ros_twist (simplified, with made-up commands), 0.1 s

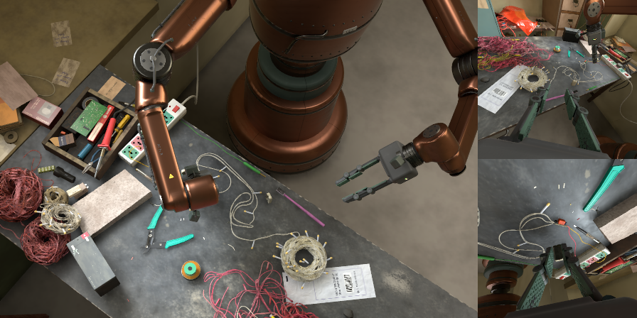R 530 -472 62, -53 -12 -84, 13 -99 6, 20. L 680 -52 175, 13 -81 -58, -99 -16 0, 38. Camera 1213 -481 1686, -40 9 -91, 17 99 3

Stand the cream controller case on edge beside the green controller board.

right_twist: {linear: {x: 0.001, y: 0.005, z: -0.074}, angular: {x: 0.10, y: 0.15, z: 0.08}}
right_gripper: {position: 0.000}
left_twist: {linear: {x: 0.000, y: -0.001, z: 0.000}, angular: {x: 0.00, y: 0.00, z: 0.00}}
left_gripper: {position: 0.038}
